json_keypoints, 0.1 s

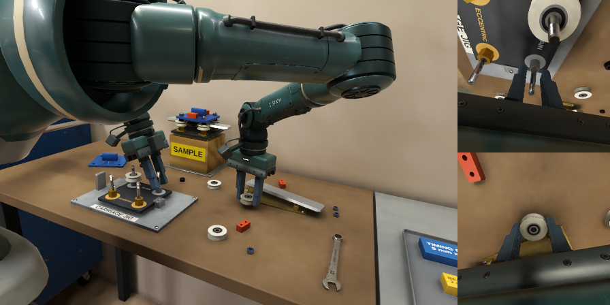R 431 -268 25, 0 0 -100, 26 97 0, 39. L 345 -59 50, -1 -39 -92, 100 -1 -1, 23. Base. Camera -208 -482 365, 87 38 -32, 41 -91 6
{"right": {"points": [431.3, -268.0, 145.2, 423.4, -296.0, 25.1, 438.6, -239.1, 25.3]}, "left": {"points": [345.8, -11.6, 160.8, 366.0, -58.9, 50.3, 323.4, -58.4, 50.5]}, "base": [0.0, 0.0, 0.000]}

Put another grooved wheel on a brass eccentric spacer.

{"right": {"points": [423.9, -254.6, 179.0, 416.4, -277.6, 59.0, 430.5, -230.7, 59.1]}, "left": {"points": [345.6, -9.3, 196.7, 366.1, -56.2, 86.1, 323.6, -55.8, 86.2]}}
